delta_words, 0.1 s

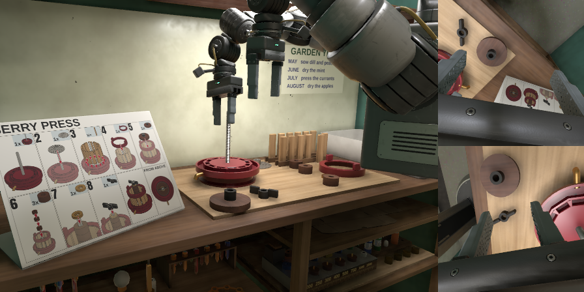R 17 128 998, 1 97 -25, -65 19 74, 50. L 108 37 813, 0 100 0, -54 0 -84, 110. Base. Camera 1169, 0 20 98, 100 -2 0

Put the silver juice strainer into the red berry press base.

R right 11 down 11 away 23 tipaway 1 cw 6 tipleft 2 L right 0 B500500500
